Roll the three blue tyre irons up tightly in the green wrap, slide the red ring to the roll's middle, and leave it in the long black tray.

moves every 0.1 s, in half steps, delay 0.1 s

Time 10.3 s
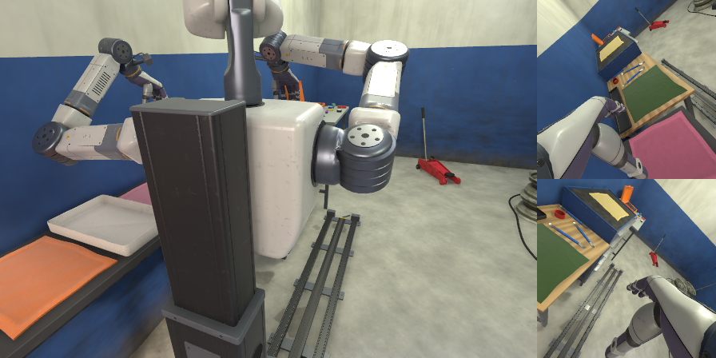C524 R514545506500600500539500592096t515488623i521606624m504606625r487607622l472604602e576511441 L401545507500600500461500408096t515512623i521394624m504394625r487393622l472396602e359555437

hold
R500496500 L500496500
R500488500e500488500 L500488500e500488500
R500476500e500476500 L500476500e501476498
R500466500e500464500 L500466500e499464497
R501456498e500458500 L500456500e501458503
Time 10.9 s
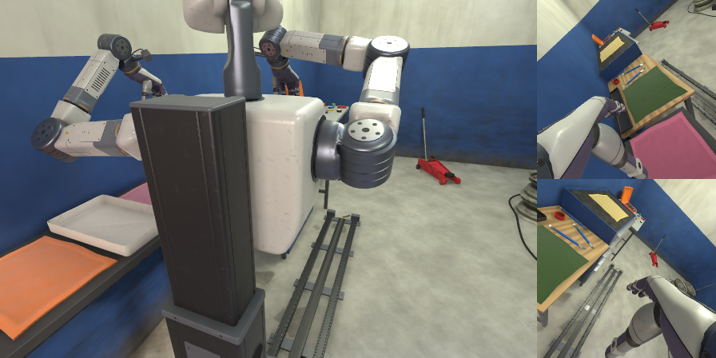C524 R514540506500600500539500592096t515488623i521606624m504606625r487607622l472604602e576506441 L401541507500600500461500408096t515512623i521394624m504394625r487393622l472396602e359550437

R500446500e498452499 L500446500e502452505
R500446500e498452499 L500446500e500452504
R500454500e498456499 L500454500e499456502
R500462500e500460500 L500462500e500460500
R500462500e500460500 L500462500e500460500
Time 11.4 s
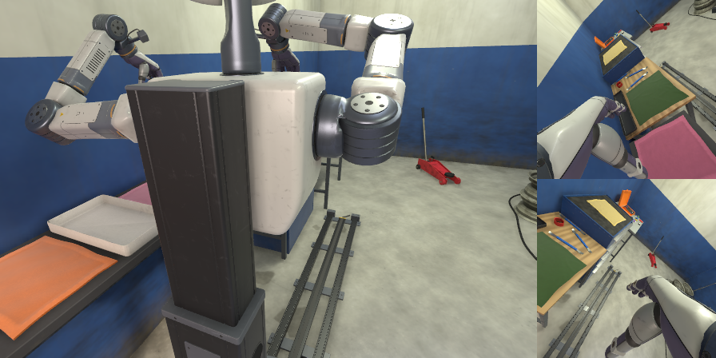C524 R514527506500600500539500592096t515488623i521606624m504606625r487607622l472604602e575494441 L401528507500600500461500408096t515512623i521394624m504394625r487393622l472396602e359538438

R500462500e500460500 L500462500e500460500
R500458500e500458500 L500458500e500460500
R500456500e500458500 L500456500e500458500
R500458500e500458500 L500458500e500458500
R500462500e500460500 L500462500e500460500
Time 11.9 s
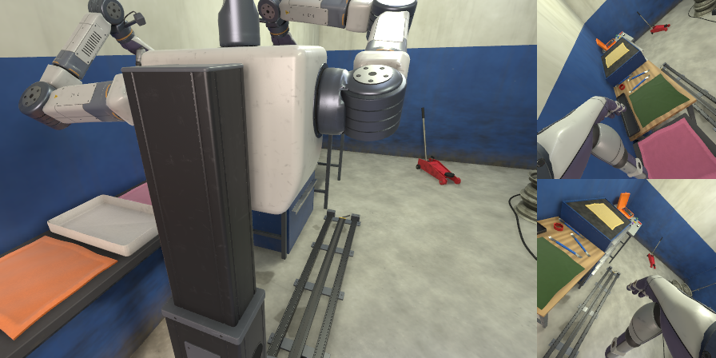C524 R514517506500600500539500592096t515488623i521606624m504606625r487607622l472604602e575483441 L401517507500600500461500408096t515512623i521394624m504394625r487393622l472396602e359527438

R500460500e500460500 L500460500e500460500
R500460500e500460500 L500460500e500460500
R500462500e500462500 L500462500e500460500
R500462500e500462500 L500462500e500462500
R500464500e502462501 L500464500e500462500
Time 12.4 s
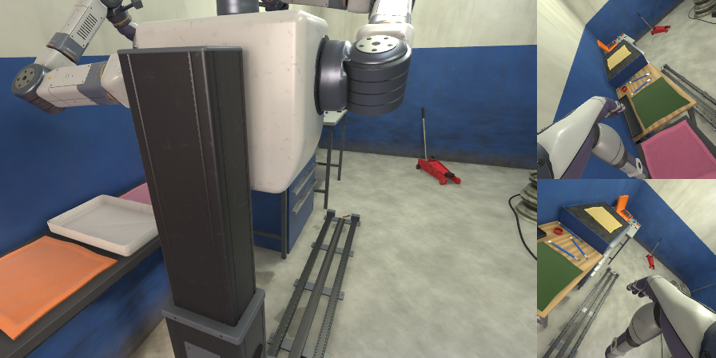C524 R514505506500600500539500592096t515488623i521606624m504606625r487607622l472604602e575473441 L401506507500600500461500408096t515512623i521394624m504394625r487393622l472396602e359517438

R500462500e502458501 L500462500e499460497
R500466500e502460501 L500466500e499460493
R500472500e502468501 L500474500e499468493
Re502484501 L500486500e500484496
L500494500
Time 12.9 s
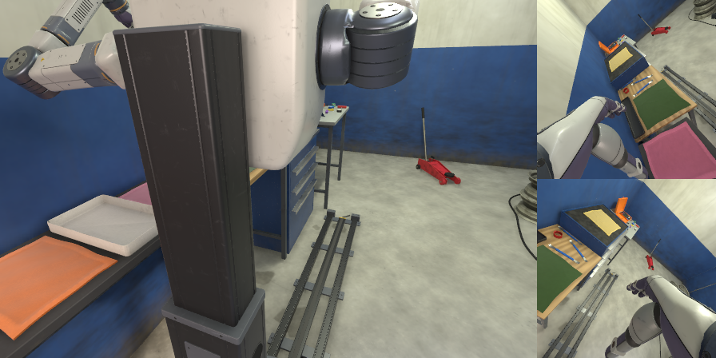C524 R514499506500600500539500592096t515488623i521606624m504606625r487607622l472604602e576464441 L401499507500600500461500408096t515512623i521394624m504394625r487393622l472396602e359508437

hold
hold
R500496500
hold
B501500502
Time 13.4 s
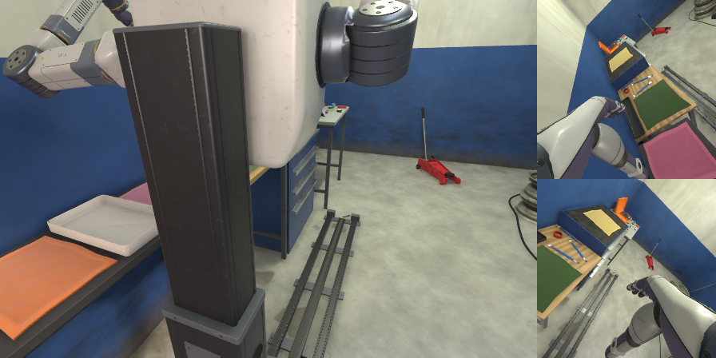C524 R514499506500600500539500592096t515488623i521606624m504606625r487607622l472604602e576464441 L401499507500600500461500408096t515512623i521394624m504394625r487393622l472396602e359509437

R500500500 B504500506
B508500513
B513500520
B518499527
B523499533
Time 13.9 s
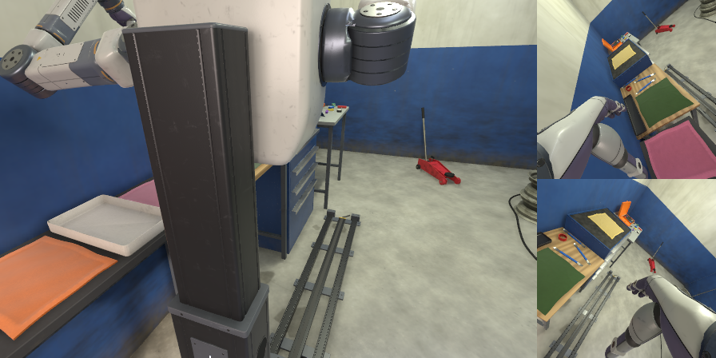C524 R508499512500600500534500594096t515488623i521606624m504606625r487607622l472604602e574464451 L396499507500600500467500406096t515512623i521394624m504394625r487393622l472396602e358509434

B527499539
B532497545
B537495551
B541493556
B546491562
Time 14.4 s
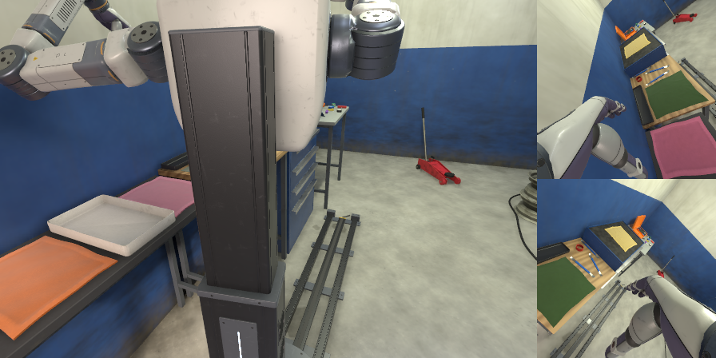C524 R493499530500600500517500599096t515488623i521606624m504606625r487607622l472604602e568464481 L383499505500600500483500401096t515512623i521394624m504394625r487393622l472396602e358509428

B550488566
B554484568
B557480572
B560476577
B561471580
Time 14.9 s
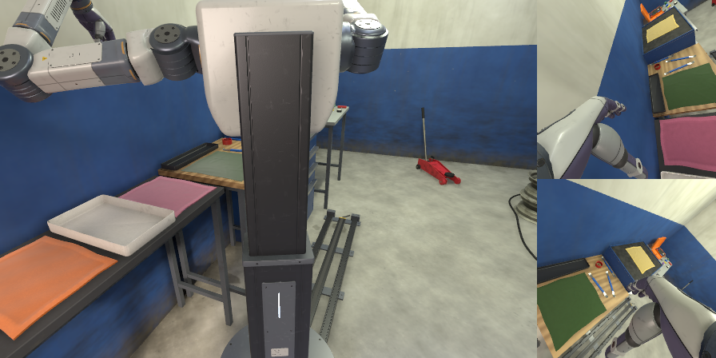C524 R470499553500600500491500600096t515488623i521606624m504606625r487607622l472604602e555464525 L370499501500600500510500400096t515512623i521394624m504394625r487393622l472396602e367509419

B561466580
B562461581
B561456583
B559452585
B556449585
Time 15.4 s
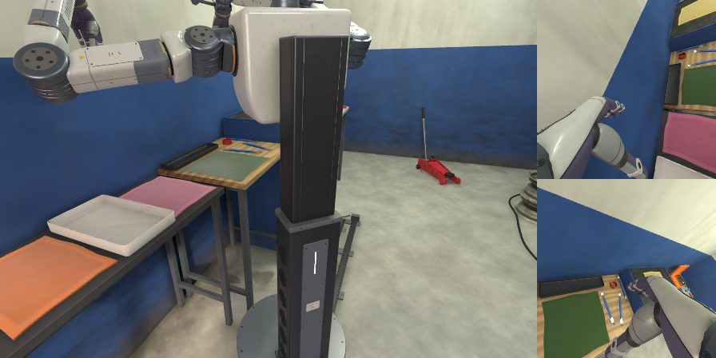C524 R449499572500600500461500592096t515488623i521606624m504606625r487607622l472604602e538464571 L369499492500600500539500408096t515512623i521394624m504394625r487393622l472396602e390509413

B551446584
B546445582
B542444579
B537443578
B531445574
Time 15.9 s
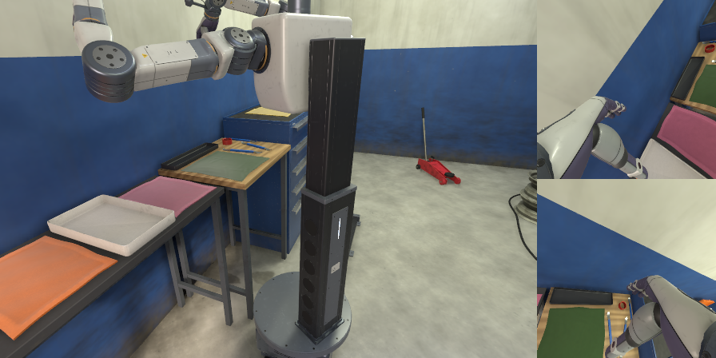C524 R434499580500600500435500576096t515488623i521606624m504606625r487607622l472604602e520464606 L382499480500600500565500424096t515512623i521394624m504394625r487393622l472396602e426509411

B527447572
B522449569
B517452564
B514455560
B511460554
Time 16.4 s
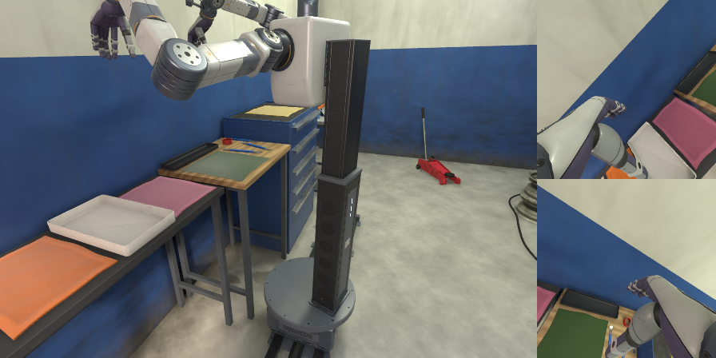C524 R428499579500600500419500558096t515488623i521606624m504606625r487607622l472604602e505464625 L402499469500600500581500442096t515512623i521394624m504394625r487393622l472396602e462509413

B508465549
B505470543
B503475537
B502479531
B501483525
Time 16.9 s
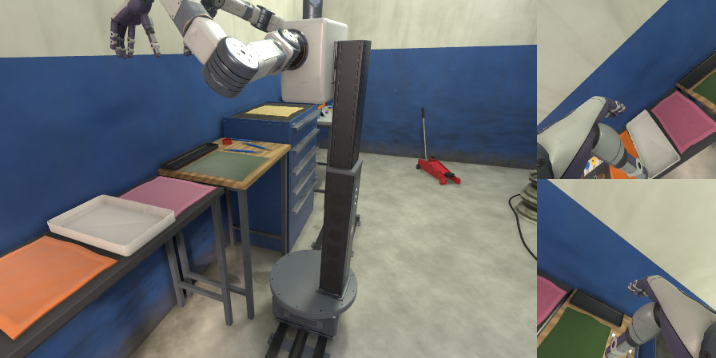C524 R428499574500600500411500545096t515488623i521606624m504606625r487607622l472604602e496464631 L418499462500600500589500455096t515512623i521394624m504394625r487393622l472396602e486509415

B501488518
B501492511
hold
hold
hold
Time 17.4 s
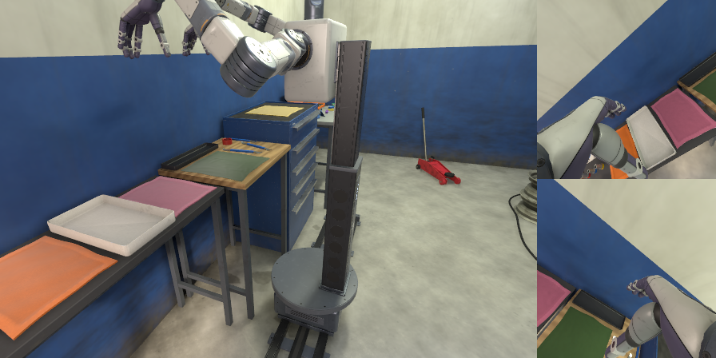C524 R427499573500600500409500542096t515488623i521606624m504606625r487607622l472604602e494464632 L422499460500600500591500458096t515512623i521394624m504394625r487393622l472396602e491509416

hold
hold
hold
hold
Ri499500500m500493500r500499500
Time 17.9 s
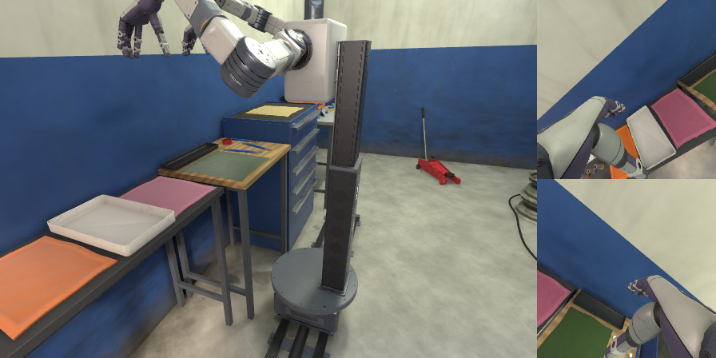C524 R428499573500600500409500542096t515488623i521606624m504606625r487607622l472604602e494464632 L423499460500600500591500458096t515512623i521394624m504394625r487393622l472396602e491508416

Ri497500500m500467494r500480501l501492504
Ri495500500m501445473r501448487l503463506
Ri495500500m502450457r502438457l507439486
Rm502473461r502459447l506448460
Rl504474456
